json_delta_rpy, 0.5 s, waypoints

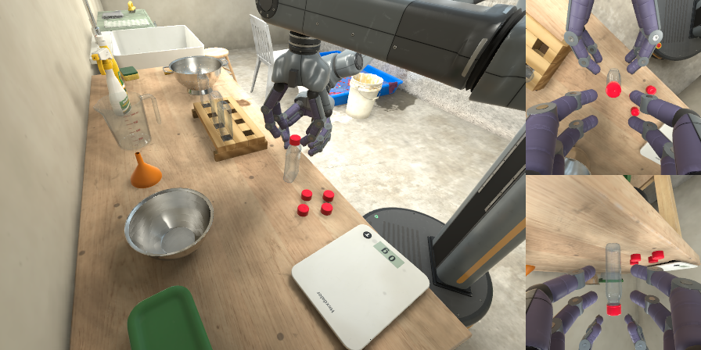R 559 263 81, 5 88 -47, -100 5 0, 51, tips 22 -35 176, 22 35 176, -22 35 176, -22 -35 176. L 563 336 164, 1 0 -100, -100 9 -1, 47, tips 22 33 176, 22 -33 176, -22 -33 176, -22 34 176. Camera 454 852 490, 25 -70 -67, -94 -35 2

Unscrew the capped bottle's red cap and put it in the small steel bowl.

{"right": {"position": {"x": 2.5, "y": 44.7, "z": -25.2}, "rotation": {"roll": 0.0, "pitch": 0.2, "yaw": 0.2}, "grip": 0.24, "thumb": {"thumb_x": 0.0, "thumb_y": 8.4, "thumb_z": 0.0}, "index": {"index_x": 0.0, "index_y": -8.3, "index_z": 0.0}, "middle": {"middle_x": 0.0, "middle_y": -8.3, "middle_z": -0.1}, "ring": {"ring_x": 0.0, "ring_y": 8.3, "ring_z": -0.1}}, "left": {"position": {"x": 0.6, "y": -1.3, "z": -31.0}, "rotation": {"roll": -0.2, "pitch": 0.7, "yaw": -2.0}, "grip": 0.24, "thumb": {"thumb_x": 0.0, "thumb_y": -3.2, "thumb_z": 0.5}, "index": {"index_x": 0.0, "index_y": 4.4, "index_z": 0.1}, "middle": {"middle_x": 0.0, "middle_y": 4.4, "middle_z": 0.1}, "ring": {"ring_x": 0.0, "ring_y": -4.7, "ring_z": 0.1}}}
